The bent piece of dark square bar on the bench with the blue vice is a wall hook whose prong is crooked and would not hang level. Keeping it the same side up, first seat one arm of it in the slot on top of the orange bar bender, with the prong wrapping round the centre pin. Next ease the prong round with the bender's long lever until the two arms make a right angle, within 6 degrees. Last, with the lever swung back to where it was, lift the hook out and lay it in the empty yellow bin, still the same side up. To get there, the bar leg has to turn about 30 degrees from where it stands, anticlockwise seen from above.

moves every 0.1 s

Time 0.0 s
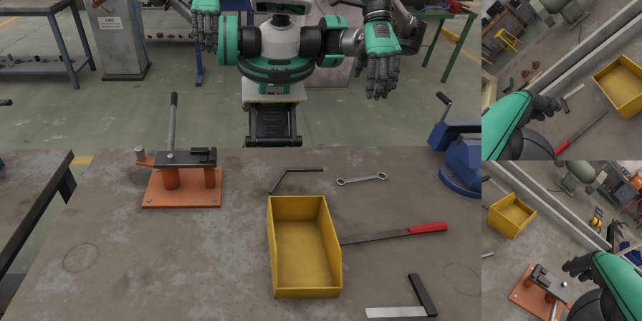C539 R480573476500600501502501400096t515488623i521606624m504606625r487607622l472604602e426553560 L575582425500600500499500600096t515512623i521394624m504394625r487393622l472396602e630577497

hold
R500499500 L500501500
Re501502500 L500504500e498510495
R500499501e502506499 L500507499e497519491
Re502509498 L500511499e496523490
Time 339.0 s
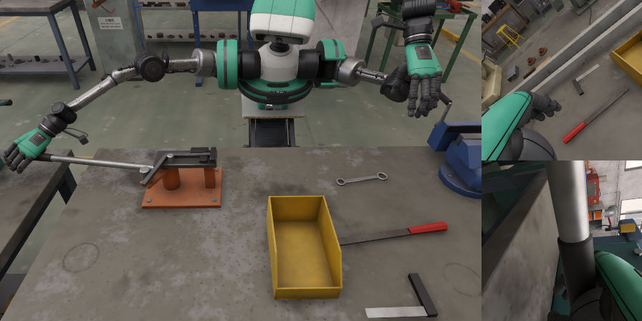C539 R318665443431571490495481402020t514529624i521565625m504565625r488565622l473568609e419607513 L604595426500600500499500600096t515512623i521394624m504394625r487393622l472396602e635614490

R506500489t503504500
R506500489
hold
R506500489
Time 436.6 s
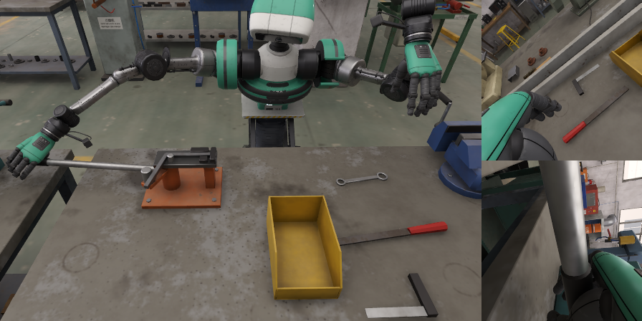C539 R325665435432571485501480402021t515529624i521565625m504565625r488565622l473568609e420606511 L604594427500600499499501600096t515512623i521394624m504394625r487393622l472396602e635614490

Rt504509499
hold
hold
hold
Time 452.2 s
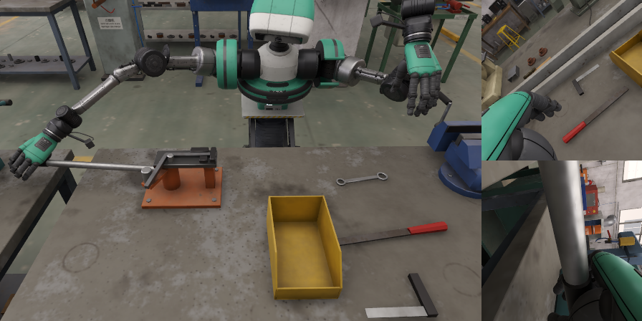C539 R327665434432571485501480402022t513528625i521565625m504565625r488565622l473568609e420603512 L604594427500600499499501600096t515512623i521394624m504394625r487393622l472396602e635614490

hold
Rt505513498
Rt505513498
hold
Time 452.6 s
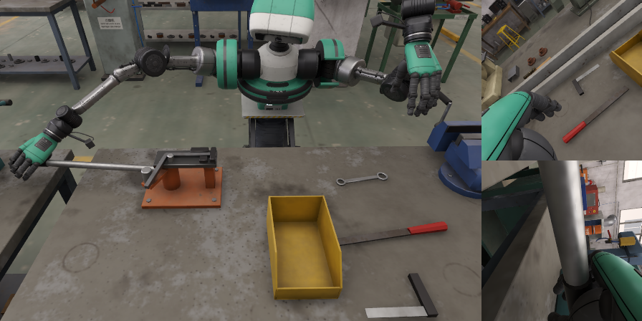C539 R328665434432571485501480402021t513528625i521565625m504565625r488565622l473568609e420603512 L604594427500600499499501600096t515512623i521394624m504394625r487393622l472396602e635614490

Rt505513498
hold
hold
hold
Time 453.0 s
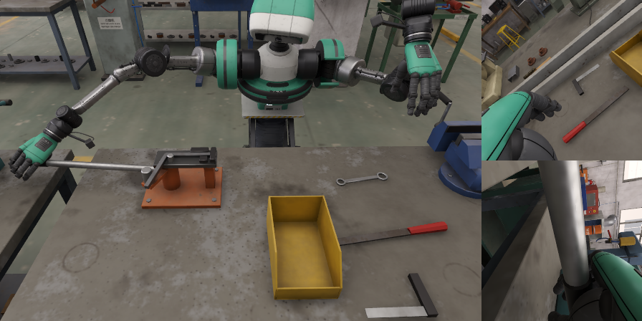C539 R328665434432572485501480402021t513529624i521565625m504565625r488565622l473568609e420603512 L604594427500600499499501600096t515512623i521394624m504394625r487393622l472396602e635614490

hold
hold
hold
R512499480
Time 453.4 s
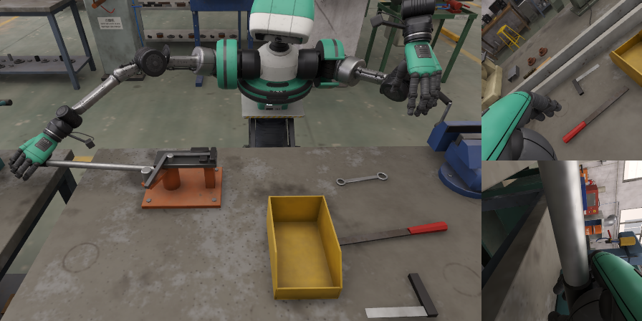C539 R328665434432572485501480402021t513529624i521565625m504565625r488565622l473568609e420603512 L604594427500600499499501600096t515512623i521394624m504394625r487393622l472396602e635614490

hold
hold
hold
hold
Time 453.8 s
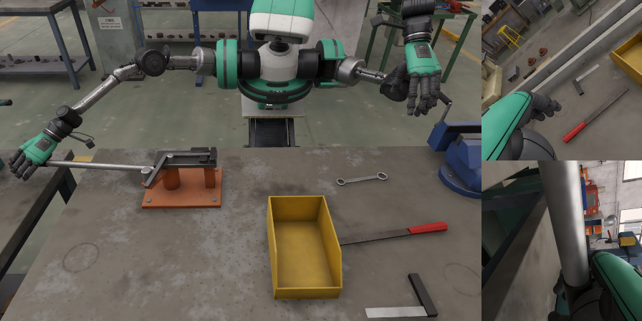C539 R328665434432571485501480402021t513529624i521565625m504565625r488565622l473568609e420603512 L604594427500600499499501600096t515512623i521394624m504394625r487393622l472396602e635614490

Rt505512498
R513500481
hold
hold
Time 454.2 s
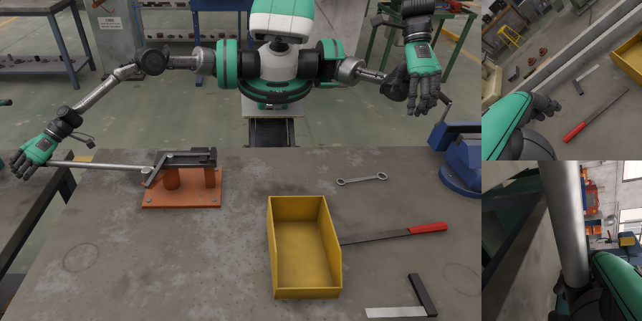C539 R328665434432572485501480402020t514530624i521565625m504565625r488565622l473568609e420603512 L604594427500600499499501600096t515512623i521394624m504394625r487393622l472396602e635614490

hold
Rt504510498
hold
hold
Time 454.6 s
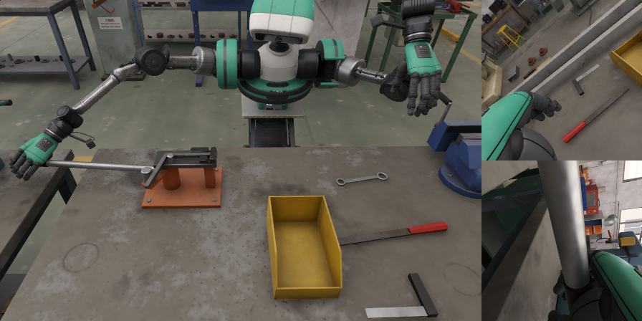C539 R328665434432572485501480402020t514530624i521565625m504565625r488565622l473568609e420603512 L604594427500600499499501600096t515512623i521394624m504394625r487393622l472396602e635614490

hold
Rt504509499
hold
hold
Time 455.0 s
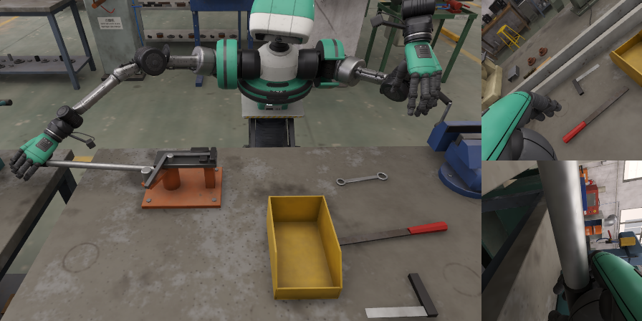C539 R329665434432572485501480402020t514530624i521565625m504565625r488565622l473568609e420603512 L604594427500600499499501600096t515512623i521394624m504394625r487393622l472396602e635614490

Rt504509499
hold
hold
hold
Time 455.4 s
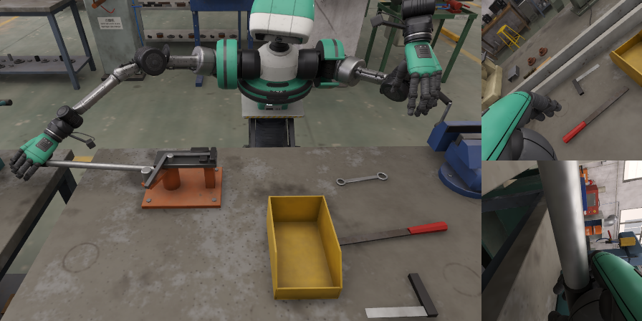C539 R329665434432572485501480402020t513529624i521565625m504565625r488565622l473568609e420603512 L604594427500600499499501600096t515512623i521394624m504394625r487393622l472396602e635614490

hold
R511499481t504509499
hold
hold
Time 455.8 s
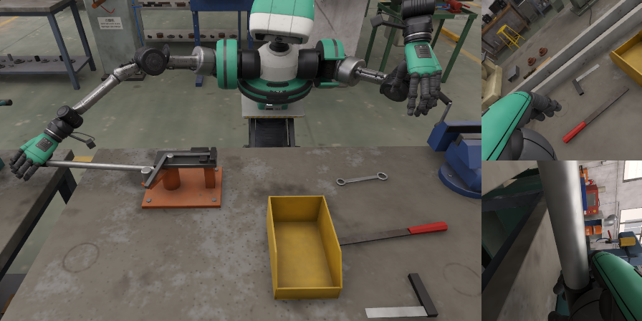C539 R329665433432572485501480402021t513529624i521565625m504565625r488565622l473568609e420603512 L604594427500600499499501600096t515512623i521394624m504394625r487393622l472396602e635614490

hold
hold
hold
hold
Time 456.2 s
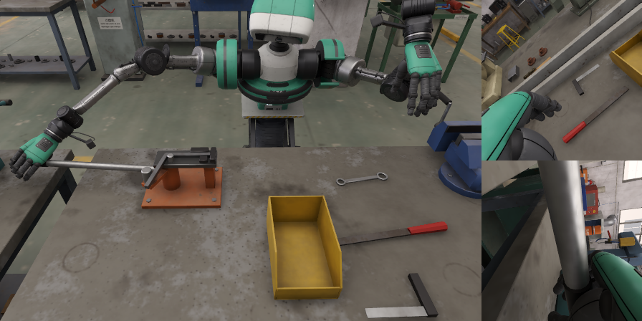C539 R328665433432571485501480402021t514529624i521565625m504565625r488565622l473568609e420603512 L604594427500600499499501600096t515512623i521394624m504394625r487393622l472396602e635614490

hold
hold
hold
hold
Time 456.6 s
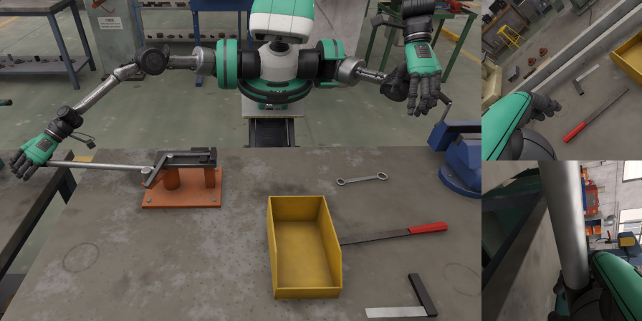C539 R328665433431571485501480402021t514529624i521565625m504565625r488565622l473568609e420603513 L604594427500600499499501600096t515512623i521394624m504394625r487393622l472396602e635614490

hold
hold
R512500481
hold
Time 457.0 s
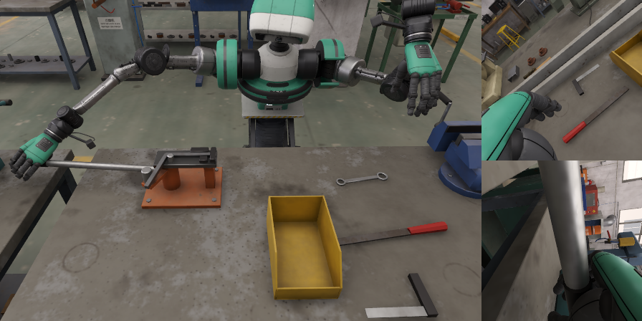C539 R328665433431571485501480402021t514529624i521565625m504565625r488565622l473568609e420603513 L604594427500600499499501600096t515512623i521394624m504394625r487393622l472396602e635614490

hold
Rt504510499
hold
Rt504511499
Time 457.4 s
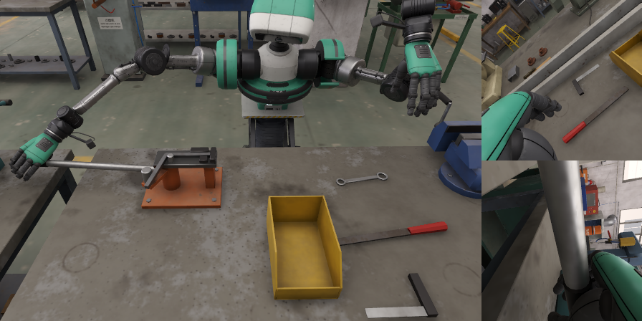C539 R329665433432571485501480402021t513528624i521565625m504565625r488565622l473568609e420603512 L604594427500600499499501600096t515512623i521394624m504394625r487393622l472396602e635614490

hold
hold
hold
hold
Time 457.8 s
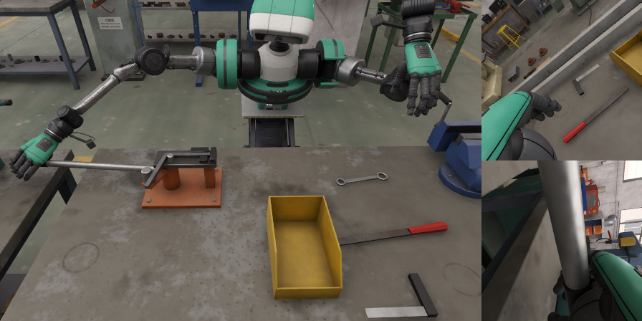C539 R329665433432572485501480402021t513528625i521565625m504565625r488565622l473568609e420603512 L604594427500600499499501600096t515512623i521394624m504394625r487393622l472396602e635614490

R512499481
Rt504512499
hold
hold
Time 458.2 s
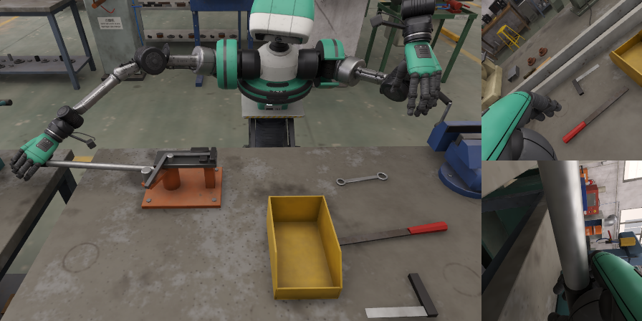C539 R329665433432572485501480402022t513528625i521565625m504565625r488565622l473568609e420602513 L604594427500600499499501600096t515512623i521394624m504394625r487393622l472396602e635614490

R511499480t505513498
hold
hold
hold
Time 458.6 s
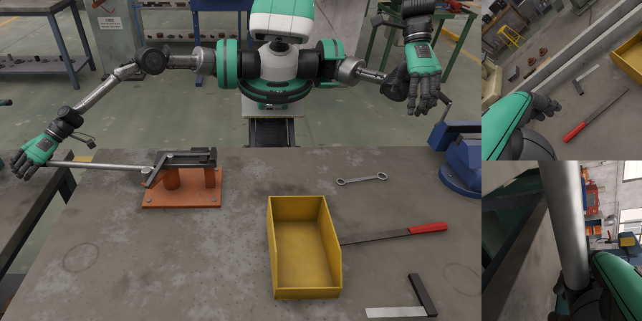C539 R329665433432571485501480402021t513529625i521565625m504565625r488565622l473568609e420603513 L604594427500600499499501600096t515512623i521394624m504394625r487393622l472396602e635614490

hold
Rt504512498
hold
hold
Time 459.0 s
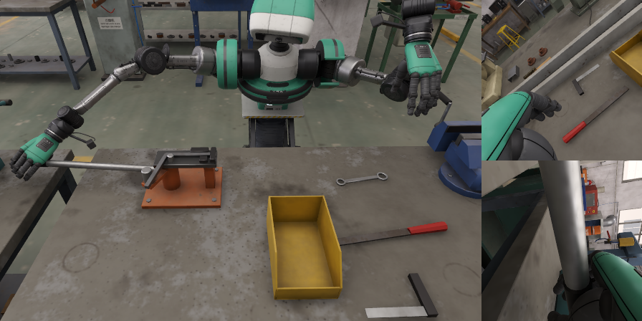C539 R329665433431571485501480402021t514529624i521565625m504565625r488565622l473568609e420603513 L604594427500600499499501600096t515512623i521394624m504394625r487393622l472396602e635614490

hold
R512500480
hold
hold
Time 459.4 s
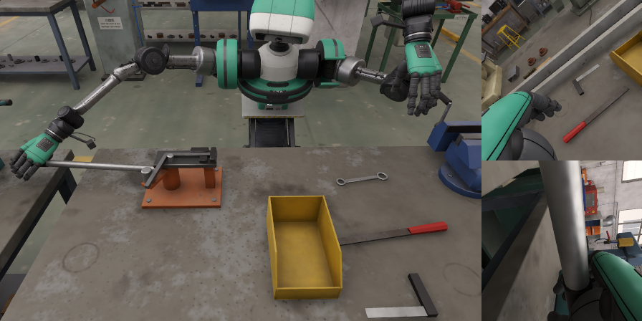C539 R329664433431571484502480402021t514529624i521565625m504565625r488565622l473568609e419603513 L604594427500600499499501600096t515512623i521394624m504394625r487393622l472396602e635614490

Rt504512498
hold
hold
hold
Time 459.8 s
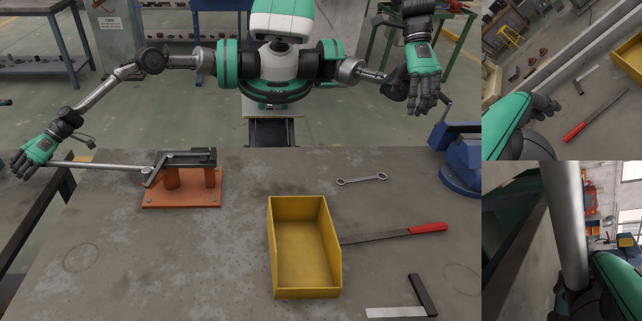C539 R329664433431571484502480402021t514529624i521565625m504565625r488565622l473568609e419603513 L604594427500600499499501600096t515512623i521394624m504394625r487393622l472396602e635614490

hold
R513500481
hold
hold
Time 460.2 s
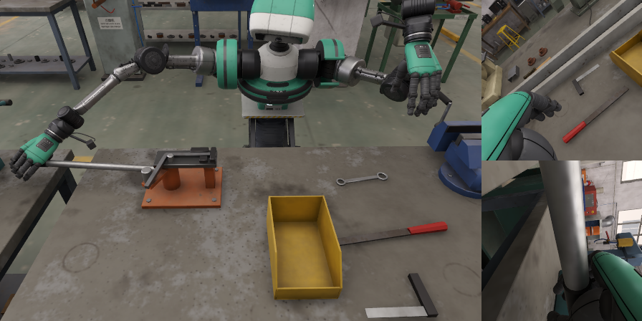C539 R329664433431570484502479402021t515529624i521565625m504565625r488565622l473568609e419603514 L604594427500600499499501600096t515512623i521394624m504394625r487393622l472396602e635614490

hold
hold
hold
hold
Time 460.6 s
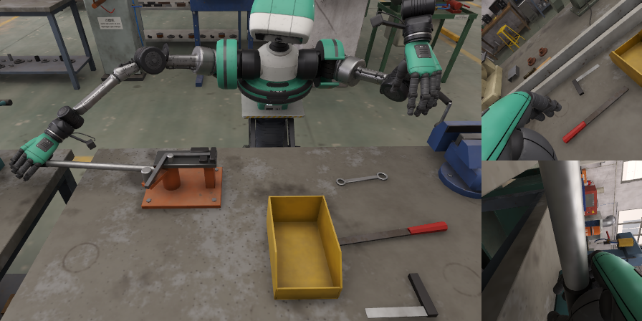C539 R329664433431571484502480402021t514529624i521565625m504565625r488565622l473568609e419603513 L604594427500600499499501600096t515512623i521394624m504394625r487393622l472396602e635614490

hold
hold
hold
hold
